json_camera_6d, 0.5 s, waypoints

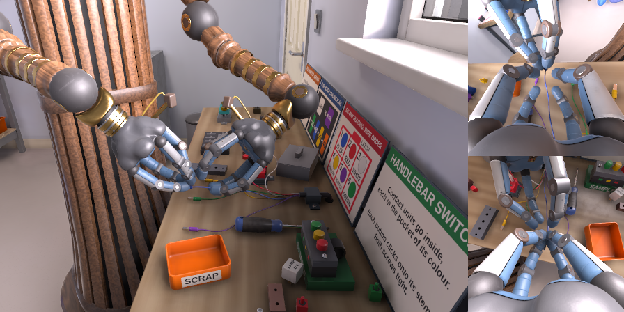R -108 49 735, 67 61 43, -37 77 -52, 7, tips 0 -12 179, 9 2 182, -1 15 181, -11 0 180. L -56 53 751, -76 64 -10, -57 -59 57, 41, tips 0 29 179, 30 0 179, 0 -31 179, -31 0 179. Base. Camera 1275, -1 -90 -43
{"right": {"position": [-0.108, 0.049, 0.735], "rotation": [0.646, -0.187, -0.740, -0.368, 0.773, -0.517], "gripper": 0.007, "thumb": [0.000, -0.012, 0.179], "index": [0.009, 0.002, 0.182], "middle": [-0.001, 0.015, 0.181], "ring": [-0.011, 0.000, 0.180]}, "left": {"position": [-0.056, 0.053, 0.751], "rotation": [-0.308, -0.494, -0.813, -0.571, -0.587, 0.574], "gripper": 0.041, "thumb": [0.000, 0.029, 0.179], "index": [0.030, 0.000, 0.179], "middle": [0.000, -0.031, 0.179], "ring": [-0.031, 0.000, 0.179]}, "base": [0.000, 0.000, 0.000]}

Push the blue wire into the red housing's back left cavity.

{"right": {"position": [-0.108, 0.049, 0.735], "rotation": [0.646, -0.187, -0.740, -0.367, 0.774, -0.516], "gripper": 0.000, "thumb": [0.000, -0.006, 0.177], "index": [0.003, 0.003, 0.179], "middle": [-0.002, 0.006, 0.176], "ring": [-0.004, 0.002, 0.176]}, "left": {"position": [-0.060, 0.066, 0.752], "rotation": [-0.317, -0.494, -0.809, -0.576, -0.578, 0.579], "gripper": 0.023, "thumb": [0.000, 0.019, 0.179], "index": [0.021, 0.000, 0.179], "middle": [0.000, -0.022, 0.179], "ring": [-0.022, 0.000, 0.179]}, "base": [0.000, -0.001, 0.000]}
